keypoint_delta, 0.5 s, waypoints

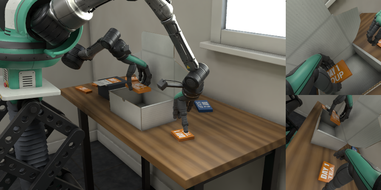R 120 463 1021, -1 100 0, -16 0 99, 96, tips 15 -12 123, 21 106 124, 4 106 125, -13 107 122, -28 104 102. L -25 393 1225, -1 100 0, -88 0 -48, 53, tips 15 -11 125, 21 -79 125, 4 -79 125, -12 -78 122, -28 -75 109. Base. Camera 1298, -1 33 94, 100 2 0

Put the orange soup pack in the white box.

R499499500500501499501501499t500500500 L511500487517501505490500492t500489499i500506499m500504499r500502500l500500500 B500500500
